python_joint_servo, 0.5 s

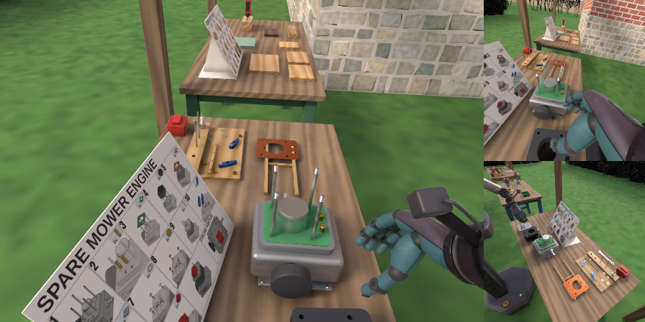R joints -92 62 -68 125 22 38 126, 400 69 251, 44 -6 -90, -19 -98 -2, 68, tips 15 7 124, 21 90 126, 4 90 126, -13 91 121, -28 90 109. Torso joints 784. Base. Camera 569 359 628, 4 -81 -59, -100 -6 3
arm.servo_j([-1.614, 1.076, -1.183, 2.184, 0.391, 0.659, 2.192])
arm.gripper.move(0.068)
arm.move_thumb(0.015, 0.007, 0.124)
arm.move_index(0.021, 0.090, 0.126)
arm.move_middle(0.004, 0.090, 0.126)
arm.move_ring(-0.013, 0.091, 0.121)
arm.move_little(-0.028, 0.090, 0.109)
torso.move(0.784)
base.move(0.000, 0.000, 0.000)

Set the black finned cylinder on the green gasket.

arm.servo_j([-1.401, 1.109, -1.077, 2.010, 0.525, 0.943, 2.317])
arm.gripper.move(0.064)
arm.move_thumb(0.015, 0.008, 0.124)
arm.move_index(0.021, 0.087, 0.126)
arm.move_middle(0.004, 0.087, 0.126)
arm.move_ring(-0.013, 0.087, 0.121)
arm.move_little(-0.028, 0.089, 0.109)
